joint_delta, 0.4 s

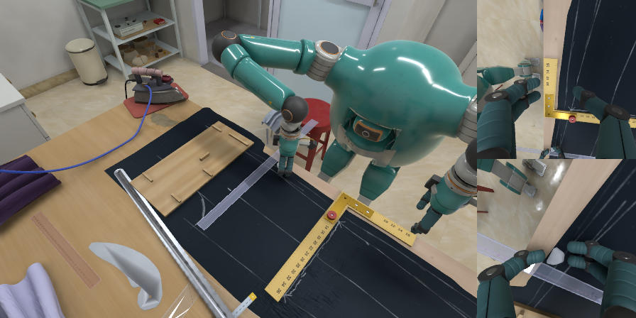R joints 121 74 -86 135 94 -78 53, 380 -155 3, 1 1 -100, 83 56 1, 30, tips 0 -24 130, 12 22 131, -12 23 131. L joints 121 87 -67 126 -64 97 70, 390 222 129, -8 0 -100, 100 1 -8, 50, tips 0 34 145, 12 -33 147, -12 -33 147. Torso joints 334. Base. Camera 895 105 672, -49 -44 -75, -67 75 0

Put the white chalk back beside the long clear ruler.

R527511524498546477490499t500500500i500500500m500500500 L500500500500500500500499t500500500i500500499m500500500 B500500500
